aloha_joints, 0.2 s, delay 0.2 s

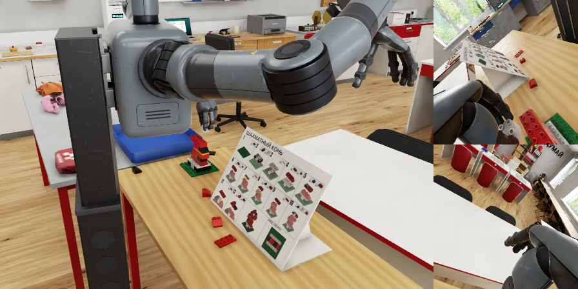R joints 61 85 -34 105 -100 80 -144, 552 -243 534, 1 0 -100, 100 0 1, 96, tips 17 -13 122, 29 106 123, 6 107 125, -18 107 121. L joints 16 109 -75 100 -16 49 44, 317 442 193, 1 0 -100, -16 99 0, 23, tips 17 -25 123, 25 -63 125, 6 -64 125, -13 -42 57. Torso joints 769. Base. Camera -75 -977 760, 27 87 -40, 96 -30 0
[0.283, 1.908, -1.302, 1.743, -0.287, 0.851, 0.776, 0.24, 0.017, -0.025, 0.123, 0.025, -0.063, 0.125, 0.006, -0.064, 0.125, -0.013, -0.042, 0.057, 1.064, 1.488, -0.592, 1.838, -1.742, 1.399, -2.520, 1.00, 0.017, -0.013, 0.122, 0.029, 0.106, 0.123, 0.006, 0.107, 0.125, -0.018, 0.107, 0.121, 0.769, 0.000, 0.000, 0.000]

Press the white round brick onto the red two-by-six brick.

[0.230, 1.913, -1.345, 1.756, -0.200, 0.809, 0.671, 0.08, 0.020, -0.055, 0.113, 0.024, -0.046, 0.119, 0.006, -0.049, 0.118, -0.013, -0.041, 0.058, 1.062, 1.490, -0.591, 1.839, -1.742, 1.397, -2.520, 1.00, 0.017, -0.013, 0.122, 0.029, 0.106, 0.124, 0.006, 0.107, 0.125, -0.018, 0.107, 0.121, 0.769, 0.000, 0.000, -0.001]
